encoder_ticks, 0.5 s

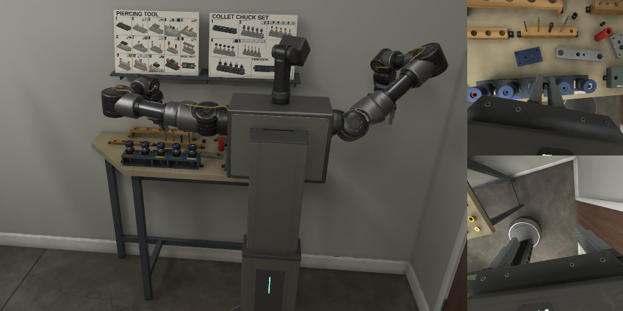R joints -32 131 31 111 -69 28 138, 452 -442 289, 0 0 -100, 0 -100 0, 110. L joints 116 83 -114 108 -65 -1 -80, 482 536 182, 41 -11 -90, -25 -97 0, 11. Torso joints 834. Base. Camera -1379 35 1032, 88 8 -46, 10 -100 1
1682,3538,2398,3309,1266,2369,3622,110,3364,2996,745,3272,1306,2038,1132,11,834,0,0,2048

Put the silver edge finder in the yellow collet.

1683,3538,2399,3311,1265,2368,3624,110,3368,3047,758,3279,1282,2041,1090,0,834,0,0,2048
